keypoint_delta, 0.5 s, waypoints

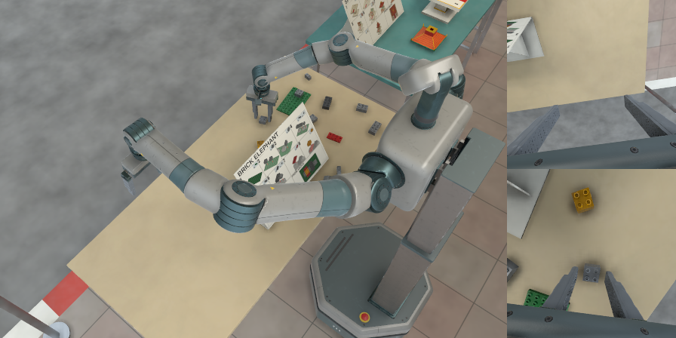R -27 1626 1327, 0 100 0, -95 0 33, 54. L -376 1203 762, -16 98 13, -63 0 -78, 128. Base. Camera 1658, -4 84 54, 100 4 0

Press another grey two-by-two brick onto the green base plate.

R500513500462500513538499487 L500500500 B500500500
